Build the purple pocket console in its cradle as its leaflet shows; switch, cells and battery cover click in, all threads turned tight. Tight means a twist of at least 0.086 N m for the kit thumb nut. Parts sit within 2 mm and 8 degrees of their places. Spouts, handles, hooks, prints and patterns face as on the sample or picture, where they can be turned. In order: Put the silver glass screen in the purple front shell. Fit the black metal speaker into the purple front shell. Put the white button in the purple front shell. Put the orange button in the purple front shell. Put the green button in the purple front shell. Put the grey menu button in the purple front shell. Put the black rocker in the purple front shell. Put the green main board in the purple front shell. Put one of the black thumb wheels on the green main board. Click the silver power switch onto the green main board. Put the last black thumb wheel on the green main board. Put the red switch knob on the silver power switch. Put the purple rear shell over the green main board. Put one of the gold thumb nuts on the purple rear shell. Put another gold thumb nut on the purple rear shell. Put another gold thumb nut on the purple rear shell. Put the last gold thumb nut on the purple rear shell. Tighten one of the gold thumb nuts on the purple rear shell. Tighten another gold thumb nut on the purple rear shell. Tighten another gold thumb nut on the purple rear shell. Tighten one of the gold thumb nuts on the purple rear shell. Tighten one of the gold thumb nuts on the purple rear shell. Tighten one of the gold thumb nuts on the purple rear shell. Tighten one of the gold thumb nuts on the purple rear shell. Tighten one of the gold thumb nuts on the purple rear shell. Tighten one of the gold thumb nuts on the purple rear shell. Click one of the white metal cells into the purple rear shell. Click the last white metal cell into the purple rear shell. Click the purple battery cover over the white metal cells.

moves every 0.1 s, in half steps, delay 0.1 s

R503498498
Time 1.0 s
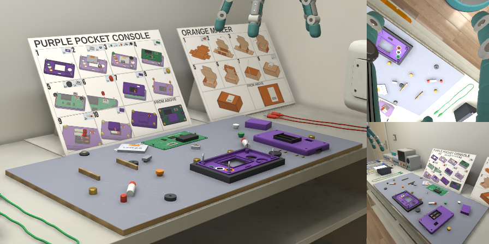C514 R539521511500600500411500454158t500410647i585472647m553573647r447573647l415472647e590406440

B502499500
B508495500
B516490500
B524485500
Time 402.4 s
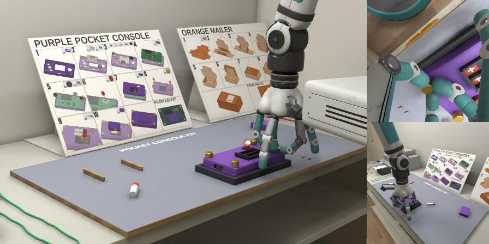C514 R555594559500600500434500575011t500489632i589471646m512505632r497516633l412471645e584438530

Rt500499500r499501500
Rt500499500m500502500r498501500
Rt500497500m501503500r497502500
Rt500493499i507498496m502508500r495504500l494498496
Rt500492499i513496493m500509500r495501500l487496492
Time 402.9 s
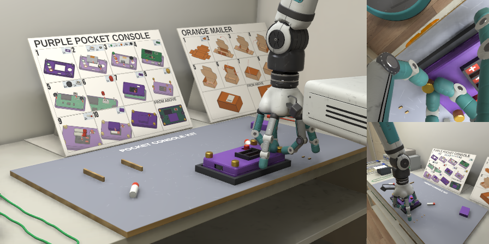C514 R556594559500600500434500575015t500486633i589471646m513507632r496517633l411471645e584438531

Rt500496500i513496492m499507500r495499500l487496492
Ri512496492m498503501r497497500l487496492
Ri507498494r498498500l490497493
Ri508498494l491497493
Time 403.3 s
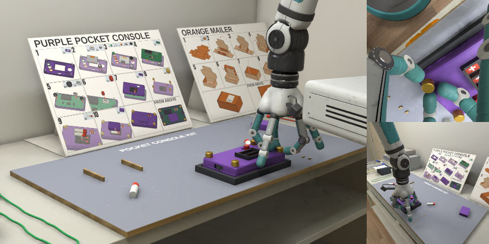C514 R556594559500600500434500575024t500480632i601467639m513515632r490517633l398467637e584438531

Rm499500500r499499500l493498494
Ri504499496
R502492499i504499497
R502484499500502500500i504499497
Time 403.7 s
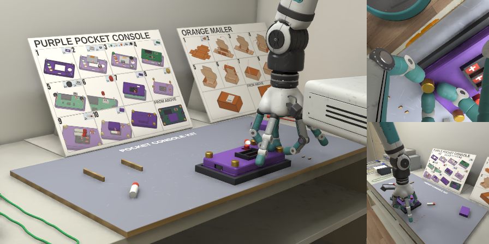C514 R556594559500600500434500575023t500480633i607465635m512515633r489516633l388464630e584438531

R503470498500514500500i504499497
R503458498500528500500i504499497
R503464501500556500500i504498496
R501480502500582500500
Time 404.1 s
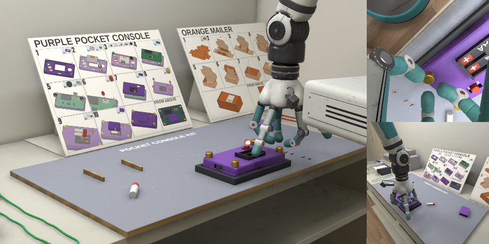C514 R556588559500600500442500582023t500480633i610465632m512515633r488516633l388464629e588435526

R500498500500592500500
R502510499500586500500i501500499
R503518501500562500500
R503520501501534502500
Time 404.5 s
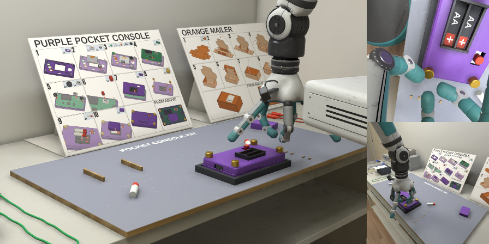C514 R555587559500600500502500600023t500480633i613463629m512515633r488516633l388464629e589434525

R502514499501514502500
hold
hold
R503506501
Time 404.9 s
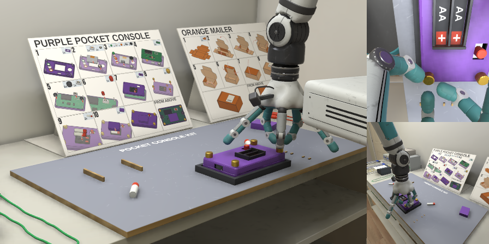C514 R555590559500600500518500598023t500480633i613464629m512515633r488516633l388464629e587436528

R503516501
R503518501
R503514501
hold
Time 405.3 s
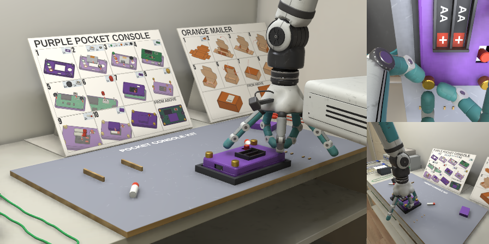C514 R555593559500600500517500598023t500480633i613464629m512515633r488516633l388464629e585437530

R503502498
hold
R502498499
Rt500502500m498499500r501498500
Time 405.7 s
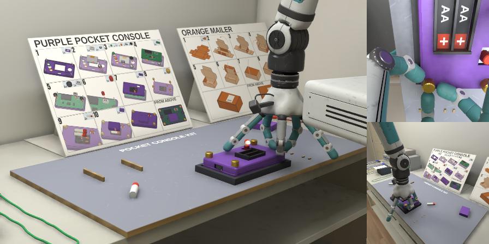C514 R555594559500600500517500599023t500480633i613464629m512515633r488516633l388464629e584438531

Rt500505500m497496500r503496500
Rm497496500r503496500
Rt500505500m497496500r503496500
Rt500505500m497495500r503496500
Rt500505500m500500499r500500499
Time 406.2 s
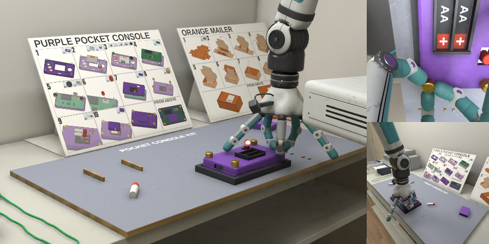C514 R555594559500600500517500599014t500485633i613464629m509512633r491512633l388464629e584438531

Rt500504496i499500501m497496496r503496496l501500500
Rt500513487i495501504m491489488r509488488l505501504
Rt500520479i494502505m487482481r514482481l506502505
Rt500521478i494502505m486481479r515481479l506502505
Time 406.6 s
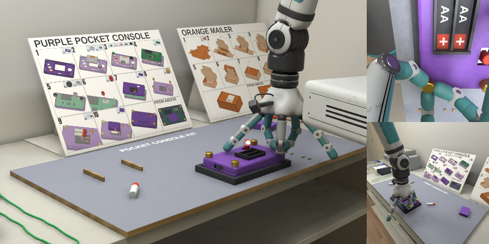C514 R555594559500600500517500598011t500488632i612464630m508511632r491511632l389464630e584438531

Rt500522478i494502505l506502505
R503498501500502500500i494502505l506502505
R503498501500504500500i494502505l506502504
R502498499500510500500i494502505m486481479l506502504
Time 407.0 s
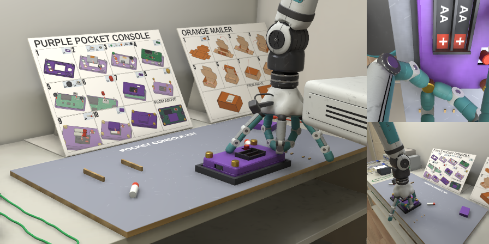C514 R555594559500600500518500598010t500488632i607465634m508511632r491511633l395466636e584438531

R502498499500520500500l506502504
R503498501499546498500i494503505l507502504
R503500501499572498500m484481478l507502504
R503500501501586497500l507502504
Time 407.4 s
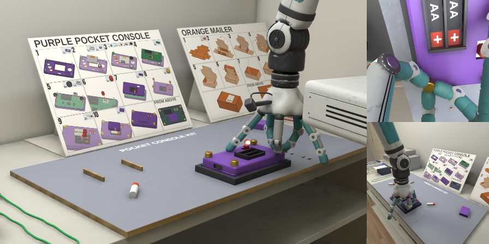C514 R555594559499600500530500596010t500488632i605464636m509511633r493511633l402468640e584438531

R503500501501590497500
R501500502500588500500t500522476m480483476r510480479l504501502
R501500502500582500500
R503498501500552500500m476485476r506477480
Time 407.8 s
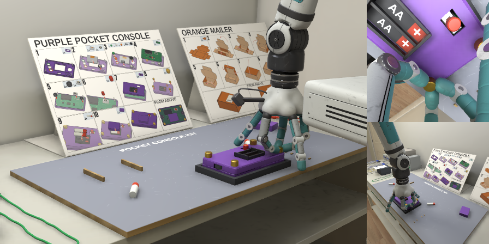C514 R555594559500600500580500560012t500488633i600467640m514508633r497513632l409470645e584438531

R502498499500520500500
hold
Rt501522477m475487477r504476480
hold
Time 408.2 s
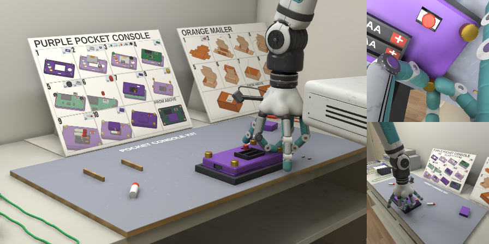C514 R555594559500600500594500533012t500488632i600467640m514506633r498514632l411471645e584438531

Rt500512489m486492489r504488491
Rt500499500m500499500r501500500
Rm500501500r500501500
Rt500499500m501501500r499501500
Rt500499500m500502500
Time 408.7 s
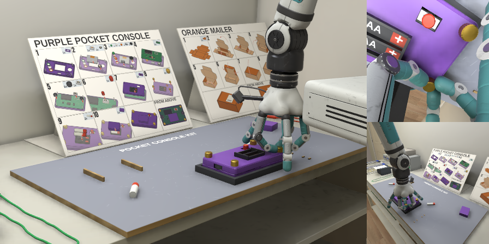C514 R555594559500600500594500533013t500487632i600467640m515506633r499515632l411471645e584438531

Rm501502500r498501500
Rt500495500i501500499m502505500r496504500l498500499
Rt500493499i506498495m500506500r493503500l488496493
Rt500495500i505498496m497506500r493501500l487496492
Rt500498500i512496490m496504500r495499500l487496492
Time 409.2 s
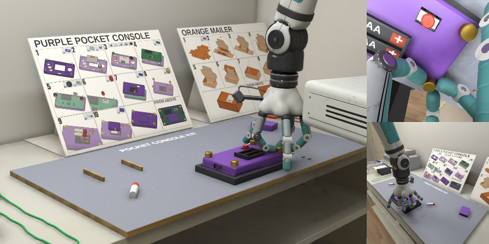C514 R555594559500600500594500533021t500482633i599468641m516511633r495518632l408470644e584438531

Rm497503500r497498500l488496492
Ri508498493l491497493
Rt500499501i504499496m499501500r499499500l492498493
Ri504499497l496499496
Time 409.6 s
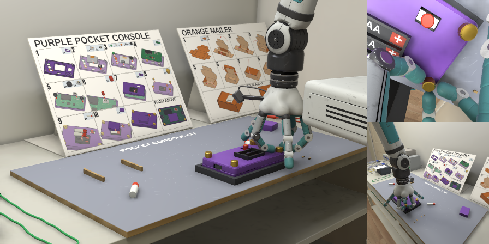C514 R555594559500600500595500533023t500481632i606465635m512515633r489516632l392465633e584438531

R504496500l498499498
R504490500l495498496
R502478499500494500500i504499497
R500462500500484500500i504499496l496499496
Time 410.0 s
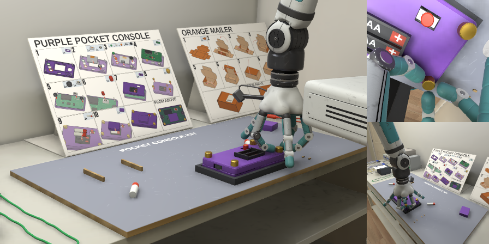C514 R555593559500600500595500533023t500480633i608465633m512516633r489516632l392465633e584437530

R499462503498462501500i504499496
R497474507498434501500i503499497l499500499
R495488510498416501500
R492496510498406501500
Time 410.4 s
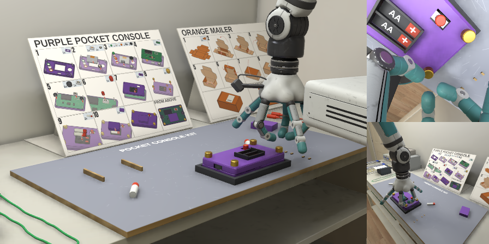C514 R555587560500600500581501558023t500480633i612464630m512516633r489516632l388464630e589434526

R494498509499402503500
R494498509499402503500
R495500510501402502500
R495500510499400503500
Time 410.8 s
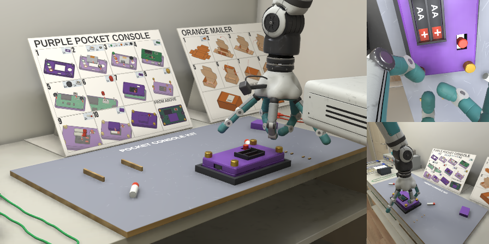C514 R553586562499600498523502597023t500480633i613464629m512516633r489516632l388464629e588435527

R494498509499398503500
R492498510500398504500
R492498510500398504500
R494498509500398504500
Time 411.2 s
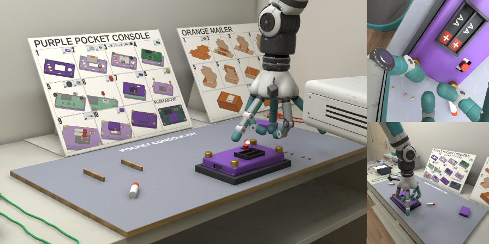C514 R551586564498600497449501586023t500480633i613464629m512516633r489516632l388464629e587436528

R495498510500398504500
R495500510500398504500
R494500509502398503500
R492498510503398505500
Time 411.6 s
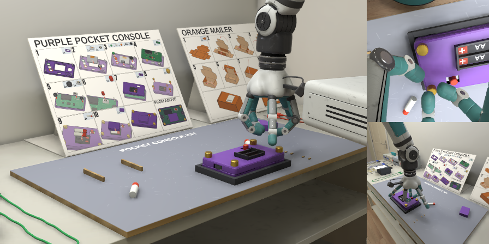C514 R549586566498600496404499527023t500480633i613464629m512516633r489516632l388464629e586437530

R494498509501398506500
R494498509501398506500
R495498510501396506500
R495498510501396506500
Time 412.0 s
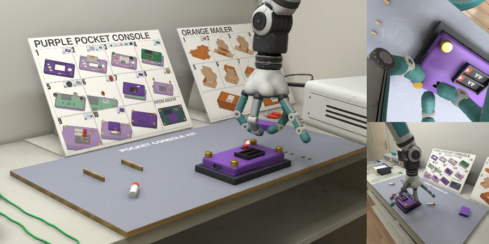C514 R547586568497600495412495453023t500480633i613464629m512516633r489516632l388464629e585438531

R494498509501398506500
R492498510503398508500
R492498510503398508500
R495500508504402507500
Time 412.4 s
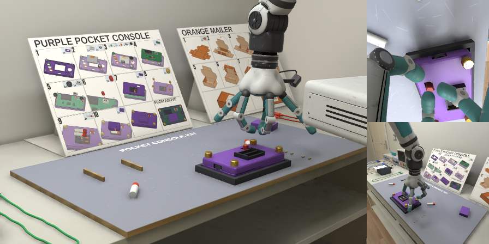C514 R545586571497600494461493408023t500480633i613464629m512516633r489516632l388464629e584439533

R495506508504412507500
R495510508501428506500
R498516504502454503500
R502516499501478502500
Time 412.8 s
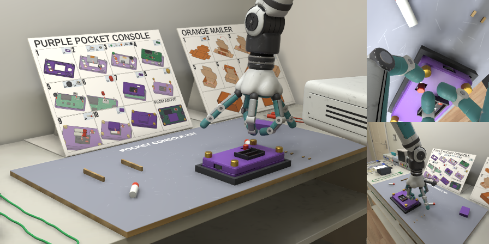C514 R543588573496600493535495406023t500480633i613464629m512516633r489516632l388464629e583440535

R503508498
hold
hold
R500506500
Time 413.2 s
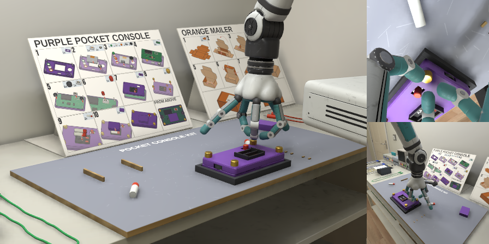C514 R543590573496600493544496410023t500480633i613464629m512516633r489516632l388464629e581441536

R500516500
R500518500
R501514502
hold
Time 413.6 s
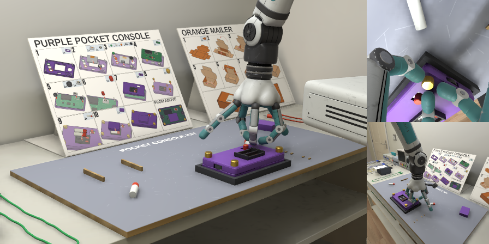C514 R542593573496600493544496410023t500480633i613464629m512516633r489516632l388464629e580443538

hold
R503498498
hold
hold
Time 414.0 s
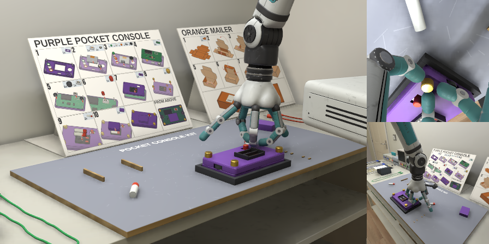C514 R542594573496600493544496410023t500480633i613464629m512516633r489516632l388464629e579443539

hold
Rt500504500m497497500r501497501
Rt500505500m497496500r502496501
Rt500505500m497496500r503496500
Rt500500499m497495499r504495499
Rt500501499m499499499r501499499
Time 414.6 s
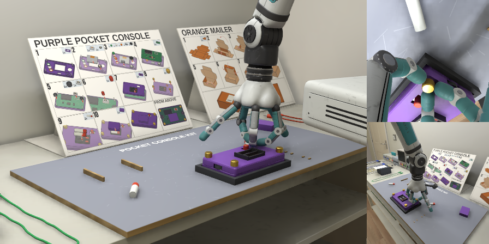C514 R542594573496600493544496410017t500483633i613464629m510513633r490514633l388464629e579443539

Rt500508494i498501502m496495495r504494495l502500502
Rt500517487i494502505m492489489r508488489l505502504
Rt500524478m488483482r513482481l506502505
Rt500525476i494502505m487481480r514481479l506502505
Ri494502505r515481479l506502505
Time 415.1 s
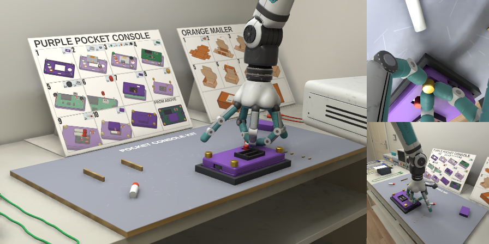C514 R542594573496600494544496410014t500484633i608465633m508512632r490512633l392465633e579443539

Rt500525475i494502505l506502505
Ri494502504m487480479l506502504
Ri494502504l506502504
Ri493502504l507502504
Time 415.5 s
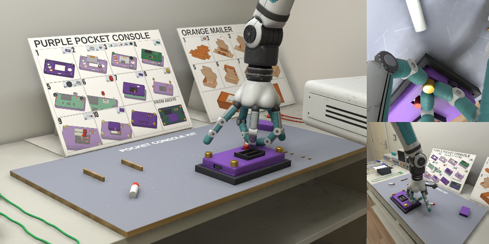C514 R542594573496600494544497410014t500485633i602467638m508512633r490512633l398467638e579443539

Ri493502504l507502504
R502498499499500498500i493502504l507502504
Ri494502503l506502503
Ri495501502l505502502
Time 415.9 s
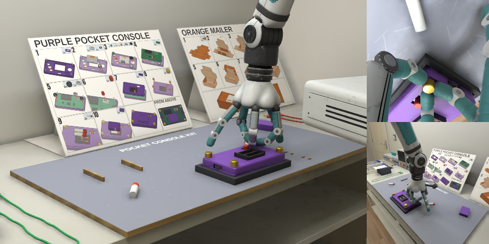C514 R542594573496600494544496410014t500485633i594470643m508512633r490512633l406469643e579443539

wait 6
R503498498
hold
Rt500525474
hold
hold
hold
Rr516481479
hold
hold
hold
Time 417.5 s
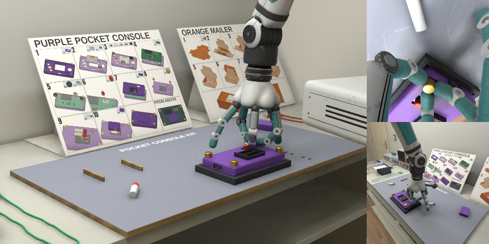C514 R542594573496600494544496410014t500485634i589471645m508512633r491512633l411471645e579443539

hold
hold
hold
Rm487480480
hold
hold
Rt500525473m487480479
Rr516482478
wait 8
Rr516482479
R504498500498502501500
R504498500498508501500m488480480
R503498498497514499500
R503498498496532498500
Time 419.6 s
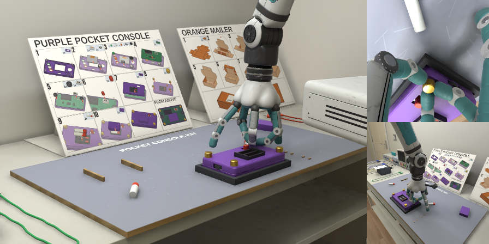C514 R542594573496600494541496409014t500485634i589471645m509512633r491512633l411471645e579443539

R504498500495562496500m487480479
R506498499497582495500m485481479
R504498500497590495500t500522477m484482479r513481480
R503498501496590493500
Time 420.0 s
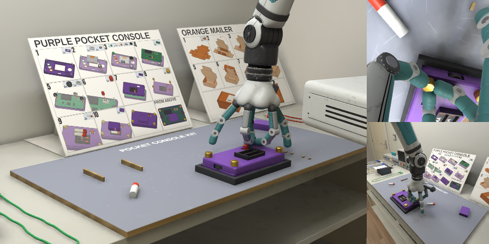C514 R542594573496600494502494400010t500488631i589471645m510510632r494512632l411471645e579443539

R503498501496590493500
R503498501497590495500
R504500500497590495500
R504500500495590496500t500522477m481482478
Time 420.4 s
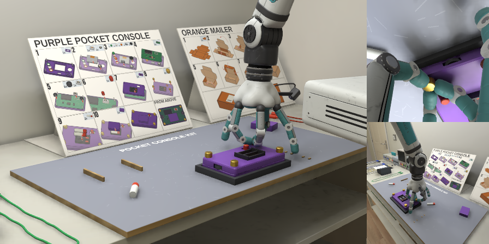C514 R543594573496600494439493421011t500488632i589471645m512510633r495512632l411471645e579443539

R503500498495590496500
R503500498497570495500m479483476r509480480
R503500498498536497500
hold
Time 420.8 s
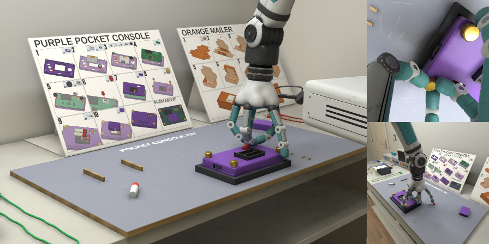C514 R543594573496600494405494470012t500488632i589470645m514508633r498514632l411471645e579443539

Rt501522478m477485476r507477479
hold
Rt500512490m489490489r505488491
Rt500500499m500499500r500499500
Rt500499500m500501500r500501500
Rt500499500m500501500r499501500
Rt500499500m500502500r499501500
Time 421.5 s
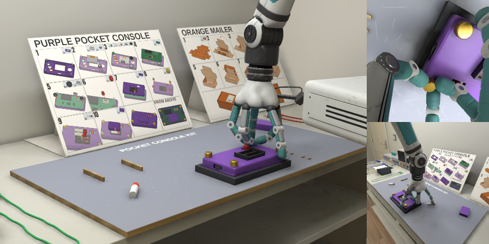C514 R543594573496600493403494475014t500487632i589470645m515508633r498515633l411471645e579443539

Rt500499500i502500499m500502500r498501500l498499499
Rt500495500i503499499m502506500r495504500l497499499
Rt500493500i513496493m500507499r494502499l487496493
Rt500495501i516495490m500507499r494500500l484495491
Ri515495490m498505500l485495490
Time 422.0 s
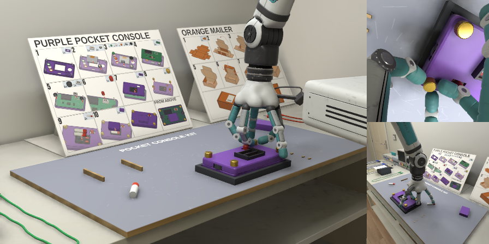C514 R543594573496600493403494475023t500481632i597468641m515513632r493518632l404469642e579443539

Ri511497491m497504500r497499500l488496491
Ri508498494m496503500r498499500l492497493
Rm498500500
Ri503499497
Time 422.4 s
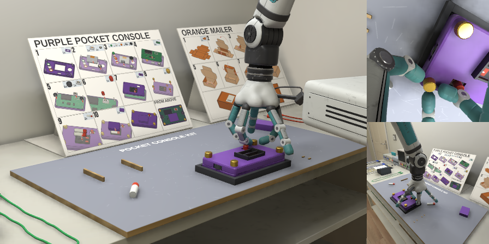C514 R543594573496600493403494475025t500480633i611464631m512518632r489516633l389464631e579443539

R502494499m500498500
R502490499l498500498
R502480499500496500500i504499496
R503470498501488502500i504499496l498499498
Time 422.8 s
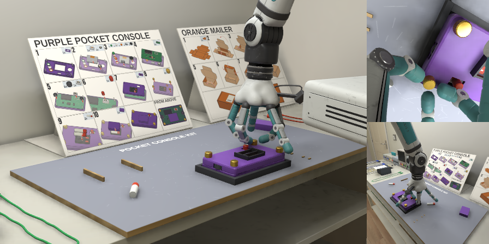C514 R543593573496600493404494474024t500480633i609465633m511516632r489516633l389464631e580443538

R502470499502470503500l497499497
R503480501502446503500i504498496
R503490501502426503500l499500499
R503496501503412505500
